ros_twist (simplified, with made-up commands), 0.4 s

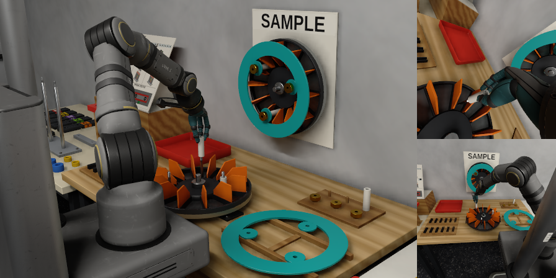R 482 325 960, 0 0 -100, 91 42 0, 11, tips 13 29 105, 18 51 105, 3 53 105. Base. Camera -383 -813 1430, 59 74 -31, 78 -63 -4

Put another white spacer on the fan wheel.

twist: {linear: {x: -0.001, y: -0.002, z: -0.090}, angular: {x: 0.00, y: 0.00, z: 0.00}}
gripper: {position: 0.000}
thumb: {thumb_x: 0.000, thumb_y: 0.000, thumb_z: 0.000}
index: {index_x: 0.000, index_y: 0.000, index_z: 0.000}
middle: {middle_x: 0.000, middle_y: 0.000, middle_z: 0.000}
cmd_vel: {linear: {x: 0.000, y: 0.000}, angular: {z: 0.000}}
